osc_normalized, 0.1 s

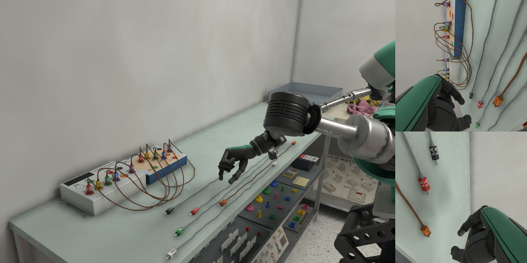R 503 -404 894, -1 -77 -64, 100 -1 0, 11, tips 15 29 124, 15 65 125, 6 44 74, -10 40 66, -21 39 59. L 507 273 896, 0 77 -64, -100 -1 0, 11, tips 15 -28 124, 15 -65 125, 6 -43 74, -10 -40 66, -22 -39 59. Base. Camera 25 1138 1419, 54 -77 -34, -82 -58 2

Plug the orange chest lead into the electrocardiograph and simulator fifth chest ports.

[0.004, -0.003, -0.074, -0.029, 0.001, -0.001, 0.77, 0.000, 0.000, 0.000, 0.000, 0.000, 0.000, 0.000, 0.000, 0.000, 0.000, 0.000, 0.000, 0.000, 0.000, 0.000, 0.003, -0.004, -0.073, 0.034, 0.001, 0.001, 0.77, 0.000, 0.000, 0.000, 0.000, 0.000, 0.000, 0.000, 0.000, 0.000, 0.000, 0.000, 0.000, 0.000, 0.000, 0.000, 0.000, 0.000, 0.000]
